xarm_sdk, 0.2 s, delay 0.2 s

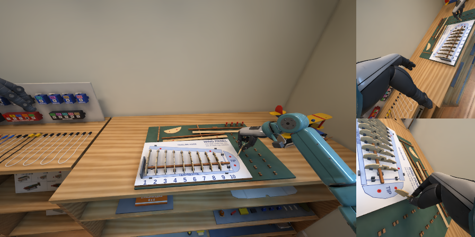R 470 -456 72, 4 1 -100, 93 37 4, 0, tips 15 39 124, 17 52 126, 6 44 63. L 478 257 368, 0 0 -100, -76 65 0, 96, tips 15 12 123, 21 -106 124, 4 -106 125. Base. Head -19 32. Camera 176 -29 488, 81 -27 -52, -32 -95 0
right.set_servo_cartesian([470.4, -455.6, 72.3, 177.7, 0.5, 111.4])
right.set_gripper_position(0)
right.move_thumb(15.1, 39.4, 124.2)
right.move_index(17.3, 52.3, 125.7)
right.move_middle(6.5, 43.5, 63.5)
left.set_servo_cartesian([477.6, 256.8, 368.1, 180.0, 0.0, -130.3])
left.set_gripper_position(850)
left.move_thumb(15.2, 12.0, 123.1)
left.move_index(21.2, -105.7, 124.2)
left.move_middle(4.1, -106.2, 125.3)
base.move(0.0, 0.0, 0.0)
head.move(-18.8, 31.6)

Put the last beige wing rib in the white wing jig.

right.set_servo_cartesian([465.2, -410.2, 73.7, 176.6, 0.2, 135.0])
right.move_thumb(15.9, 48.1, 121.3)
right.move_index(18.5, 42.6, 122.1)
right.move_middle(6.5, 44.5, 62.8)
base.move(0.0, -0.2, 0.0)
head.move(-18.7, 31.6)
